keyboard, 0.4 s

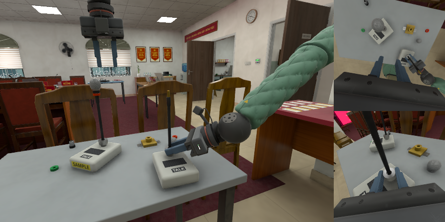R 6 251 481, -87 42 26, 28 0 96, 31. L -180 -27 504, 0 100 0, 96 0 28, 34. Camera 316, -1 25 97, 100 3 0

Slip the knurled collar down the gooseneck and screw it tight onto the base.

R> a2 w1 e31 x9 L> d1
